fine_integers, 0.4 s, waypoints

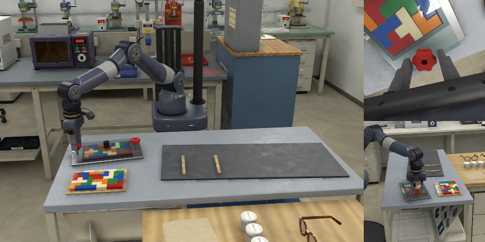R 531 -425 58, 0 1 -100, 99 -17 0, 45. Base. Camera 1923 -145 716, -92 10 -38, 11 99 0
53112,-42511,5782,-24016,-20196,-73,4484,0,0,0

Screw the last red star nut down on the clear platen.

53091,-42458,5813,-21396,-22953,-107,2738,1,0,1
